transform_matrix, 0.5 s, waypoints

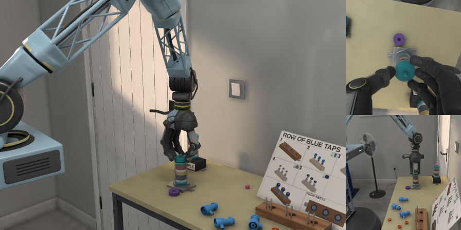R 690 40 859, -3 1 -100, -20 98 2, 41, tips 0 -29 176, 30 22 176, 0 35 178, -30 21 176. Camera -224 -1079 1387, 60 76 -25, 78 -62 -2
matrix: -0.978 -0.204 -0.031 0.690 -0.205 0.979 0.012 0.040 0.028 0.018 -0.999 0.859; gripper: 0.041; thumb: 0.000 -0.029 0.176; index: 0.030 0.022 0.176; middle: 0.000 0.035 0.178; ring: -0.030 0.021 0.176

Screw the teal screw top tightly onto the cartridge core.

matrix: -0.649 0.760 -0.039 0.687 0.760 0.649 0.007 0.041 0.030 -0.025 -0.999 0.856; gripper: 0.026; thumb: 0.000 -0.019 0.173; middle: 0.000 0.020 0.175
